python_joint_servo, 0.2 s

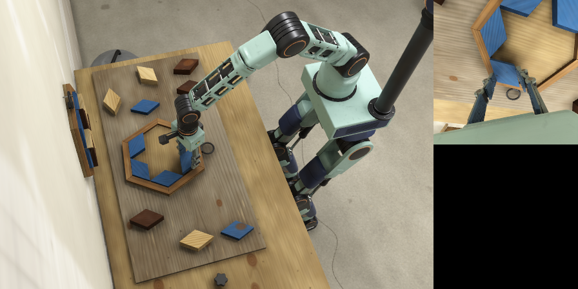R joints -17 45 -12 93 12 44 -26, 562 80 72, -1 0 -100, 43 -90 0, 54. Torso joints 393. Base. Camera 753 865 1509, -18 -48 -86, -96 27 5
arm.servo_j([-0.296, 0.780, -0.206, 1.617, 0.209, 0.773, -0.449])
arm.gripper.move(0.054)
torso.move(0.393)
base.move(0.000, 0.000, 0.000)

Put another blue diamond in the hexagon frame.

arm.servo_j([-0.293, 0.795, -0.202, 1.619, 0.212, 0.755, -0.451])
arm.gripper.move(0.044)
